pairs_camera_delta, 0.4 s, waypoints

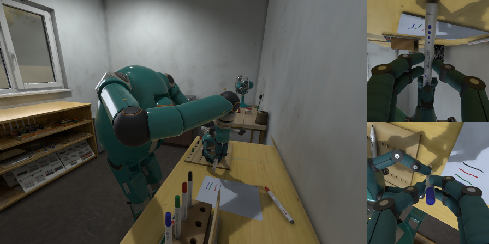R 139 124 666, -1 79 61, 2 61 -79, 5, tips 0 -11 146, 12 10 146, -12 11 147. L 136 157 702, 2 60 -80, 100 1 3, 11, tips 0 15 146, 12 -13 147, -12 -13 147. Base. Camera 428, 1 -96 -28

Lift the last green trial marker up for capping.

R: position x=-50 y=-25 z=-143 rotation rx=-18.8 ry=+10.7 rz=+6.0 grip=-5 thumb thumb_x=+0 thumb_y=+4 thumb_z=-1 index index_x=+0 index_y=-2 index_z=+0 middle middle_x=+0 middle_y=-3 middle_z=-1 | L: position x=+16 y=-46 z=+85 rotation rx=+15.9 ry=-18.3 rz=+6.6 grip=+9 thumb thumb_x=+0 thumb_y=+4 thumb_z=+0 index index_x=+0 index_y=-4 index_z=-1 middle middle_x=+0 middle_y=-4 middle_z=-1
